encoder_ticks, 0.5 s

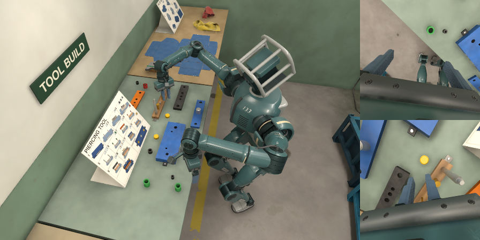R joints 123 60 -113 97 -64 91 -69, 448 -300 132, -4 17 -99, 97 24 0, 24. L joints 134 40 -120 80 -58 97 -147, 493 268 226, 0 0 -100, 0 -100 0, 110. Torso joints 305. Base. Camera 679 772 1122, -19 -65 -74, -95 30 -2
3448,2727,765,3148,1319,3082,1264,24,3578,2502,679,2957,1387,3151,375,110,305,0,0,2048

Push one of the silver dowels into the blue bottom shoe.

3422,2808,710,3091,1271,2963,1512,24,3578,2502,679,2957,1387,3151,375,110,305,0,0,2048
